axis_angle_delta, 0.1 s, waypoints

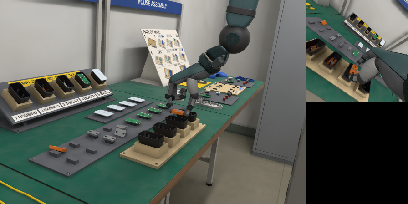R 134 -447 78, 9 0 -100, 0 -100 0, 17, tips 15 24 124, 15 69 126, 7 44 65. Base. Camera 841 -167 310, -86 -44 -28, -48 88 8

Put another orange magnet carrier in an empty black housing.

position: 0.0 0.2 -0.9; rotation: -0.84 -0.21 -0.50 1.0; gripper: 0.3; thumb: 0.0 0.8 -0.2; index: 0.1 -0.8 -0.2; middle: 0.0 0.0 0.0
base: 0.0 0.0 0.0
